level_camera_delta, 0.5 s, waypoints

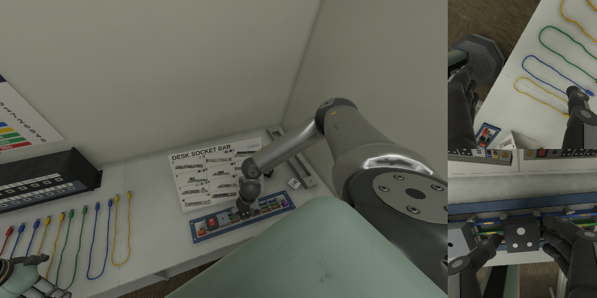R 97 789 291, 2 100 2, 95 -2 31, 59, tips 0 -39 144, 23 37 147, 0 38 146, -23 38 146. L -504 629 32, 1 100 0, -71 1 70, 126, tips 0 76 145, 23 -74 147, 0 -74 147, -23 -74 147. Base. Head -30 50. Camera 839, 0 77 64, 100 0 0

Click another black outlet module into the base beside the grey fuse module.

R533456531500500500512t500494500i500506500m500506500r500505500 L500500500500500500500i500500500m500500500r500500500 B500500500
